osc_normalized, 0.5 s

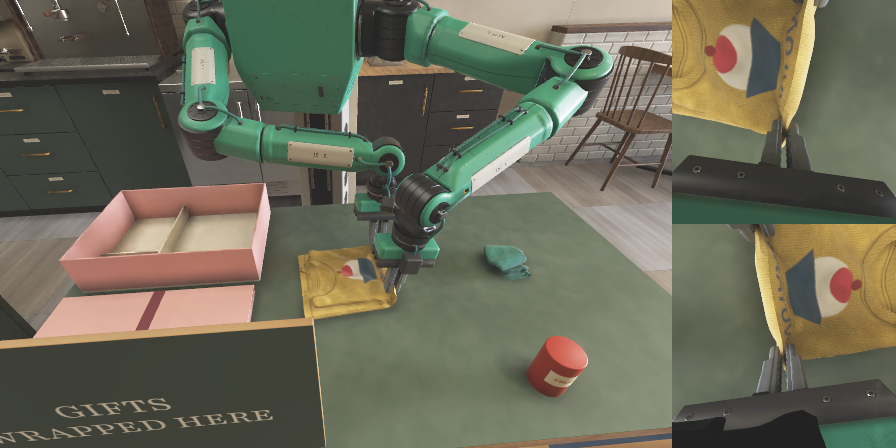R 407 265 45, 16 -3 -99, 35 -93 9, 7. L 530 313 43, 5 -15 -99, -35 92 -16, 7. Base. Camera 984 304 541, -77 -18 -61, -21 98 -2

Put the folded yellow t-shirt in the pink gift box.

[0.025, -0.071, 0.235, 0.018, 0.013, 0.001, 0.88, 0.027, -0.079, 0.224, 0.142, 0.054, 0.001, 0.89, 0.000, 0.000, 0.000]
